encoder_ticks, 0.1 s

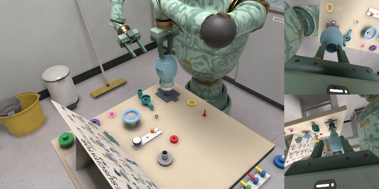R joints 78 81 -91 135 134 -42 -55, 334 -154 145, 0 84 -54, -100 0 1, 54. L joints 112 22 -87 127 138 -109 50, 333 45 220, 0 0 -100, 100 -1 0, 36. Torso joints 264. Base. Camera 881 707 712, -41 -66 -63, -80 59 -10
2938,2971,1016,3588,3571,1572,1427,54,3323,2298,1062,3491,3618,811,2614,36,264,0,0,2048

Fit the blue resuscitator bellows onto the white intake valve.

2938,2971,1016,3588,3571,1572,1427,54,3314,2297,1057,3494,3604,814,2615,26,264,0,0,2048
